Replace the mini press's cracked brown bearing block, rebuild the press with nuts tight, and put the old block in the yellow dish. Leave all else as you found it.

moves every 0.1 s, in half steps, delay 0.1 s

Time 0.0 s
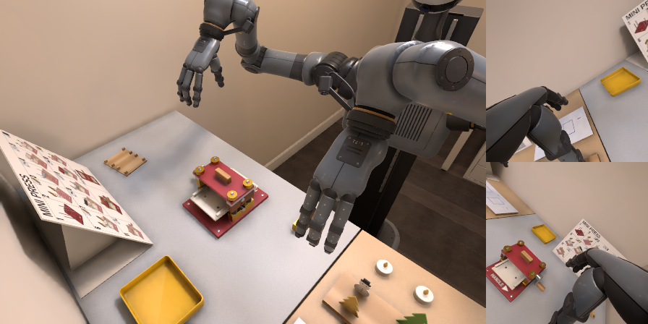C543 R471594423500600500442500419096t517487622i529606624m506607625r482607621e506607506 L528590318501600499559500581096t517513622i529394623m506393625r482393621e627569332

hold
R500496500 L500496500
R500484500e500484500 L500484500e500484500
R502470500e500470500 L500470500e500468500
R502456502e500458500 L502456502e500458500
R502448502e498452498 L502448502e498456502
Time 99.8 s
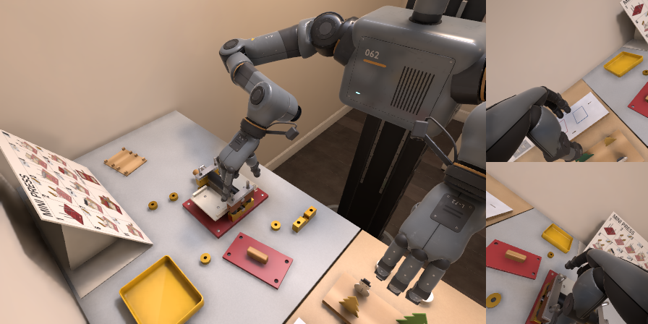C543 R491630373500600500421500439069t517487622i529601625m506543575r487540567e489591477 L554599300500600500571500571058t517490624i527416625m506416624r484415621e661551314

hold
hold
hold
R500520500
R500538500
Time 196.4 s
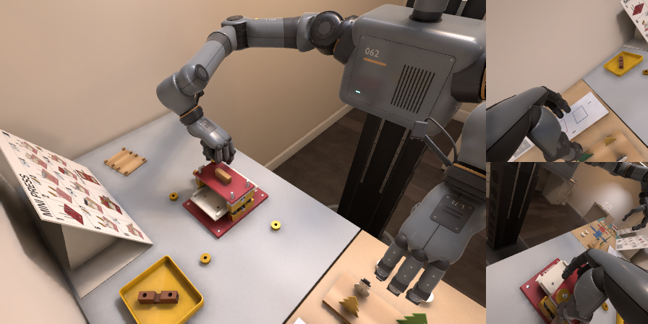C543 R478632400499600500586500449028t512514624i526573625m506543575r487540566e491577489 L554599300500600500571500571058t517491624i527416625m506416625r484416621e661550314

R536500484t506504500
R522500468t503506500
R508500458t501508500 L502502498
R486500460t497509499
R469500466t491508499
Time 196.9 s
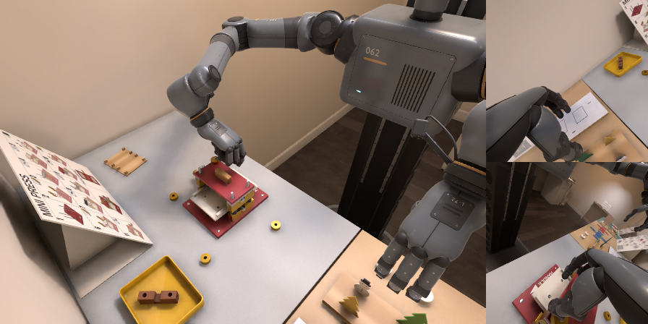C543 R483632395500600501586500448020t526522624i526573625m506543575r487540566e490580485 L555598301500600500571500570058t517491624i527416625m506416625r484416621e661550314

R456500486t489501499
R457502510t492496500
R471502533t495493501
R488502544t497493501 L499496506
R491500534t501493501
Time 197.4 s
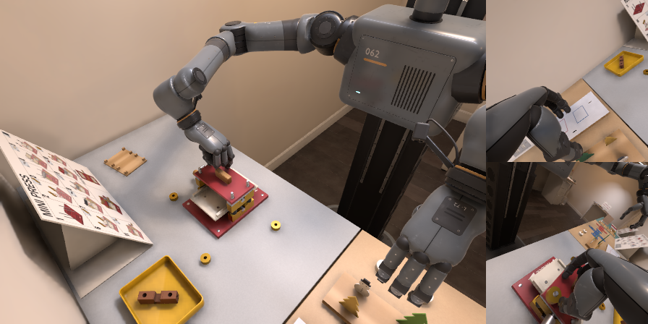C543 R475632396499600499586500450020t510522623i526573625m506543575r487540566e490579485 L555599300500600500571500571058t517491624i527416625m506416625r484416621e662550314

R485500518t505495501 L498498502
R486498502t504499501 L500500500
Rt503501500
hold
hold
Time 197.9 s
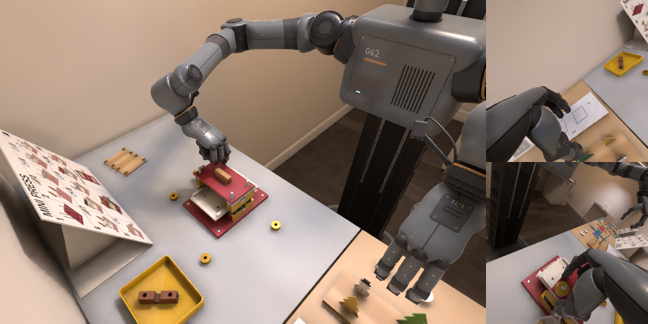C543 R473632399500600500586500449023t516519624i526573625m506543575r487540566e490579486 L554599300500600500571500571058t517491624i527416625m506416625r484416621e661550314

R508500501
R516500500
R527500508
R537500515
R543500504t501502500e507482519
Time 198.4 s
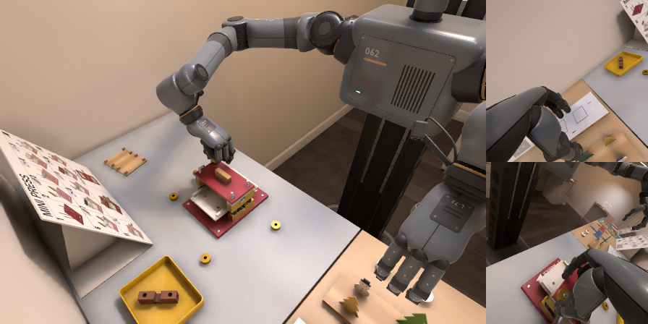C543 R478633400499600500586501449026t516517624i526573625m506543575r487540566e491577489 L554599300500600500571500571058t517491624i527416625m506416625r484416621e661550314

R540498484
R525498464t500504500
R507500454t499505500
R481500456t497504500 L499502496
R463502471t497501500
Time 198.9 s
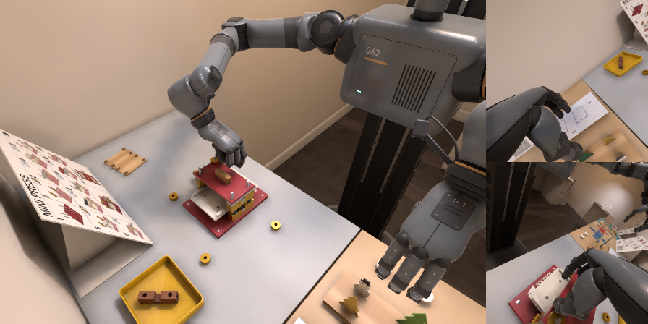C543 R483632392500600500586500449020t518522624i526573625m506543575r487540566e489580484 L555599300500600500571500571058t517491624i527416625m506416625r484416621e661550314

R459502498
R465500521t499498500 L498498502
R479498537t500498500
R492500542t502496500
R492500529
